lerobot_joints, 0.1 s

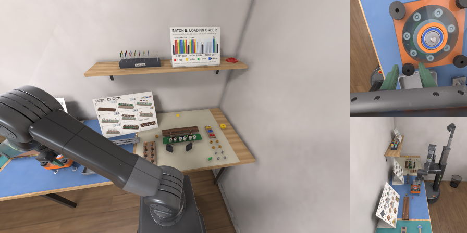R joints -70 53 65 0 61 -16, 326 552 110, 0 1 -100, 100 -8 -1, 40. Torso joints 495. Base. Head -9 41. Camera -86 -9 723, 74 -11 -66, -15 -99 0
{"j1.pos": -70.2, "j2.pos": 53.2, "j3.pos": 65.4, "j4.pos": 0.4, "j5.pos": 61.1, "j6.pos": -15.7, "grip.pos": 37, "t1.pos": 495.3, "forward.pos": 0.0, "left.pos": 0.0, "turn_left.pos": 0.0, "pan.pos": -8.5, "tilt.pos": 41.4}

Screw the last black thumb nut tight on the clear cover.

{"j1.pos": -70.3, "j2.pos": 53.2, "j3.pos": 65.5, "j4.pos": 0.1, "j5.pos": 61.0, "j6.pos": -29.9, "grip.pos": 37, "t1.pos": 495.3, "forward.pos": 0.0, "left.pos": 0.0, "turn_left.pos": 0.0, "pan.pos": -8.5, "tilt.pos": 41.4}
